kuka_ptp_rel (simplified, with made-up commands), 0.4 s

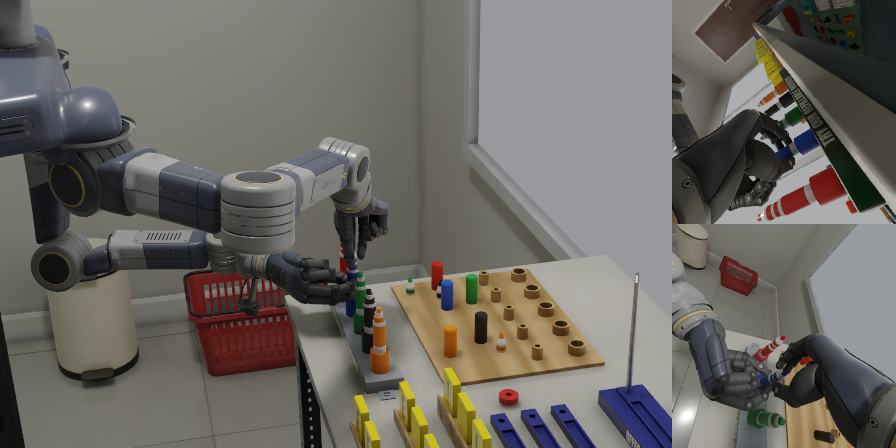R joints 58 91 -99 99 98 -45 -14, 493 -169 124, 0 0 -100, 63 78 0, 20, tips 15 29 124, 24 64 125, 6 64 125, -10 41 66, -21 39 59. L joints -76 10 45 84 75 -26 -171, 487 -166 71, 94 -35 -5, 35 94 0, 13, tips 15 -33 124, 24 -61 125, 6 -61 125, -10 -43 56, -22 -41 51. Torso joints 596. Base. Camera -191 -1640 905, 37 83 -41, 91 -42 -4

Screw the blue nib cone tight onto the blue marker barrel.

R: PTP_REL {A1 -1.96, A2 -8.04, A3 8.00, A4 -6.55, A5 3.95, A6 -13.07, A7 -19.61}
R: GRIP(20.1)
L: PTP_REL {A1 -0.09, A2 -0.11, A3 -0.03, A4 0.17, A5 -0.06, A6 0.08, A7 0.15}
L: GRIP(0.5)
L: SET_thumb({thumb_x -1.1, thumb_y -0.7, thumb_z -0.5})
L: SET_middle({middle_x 0.1, middle_y -1.2, middle_z 0.6})
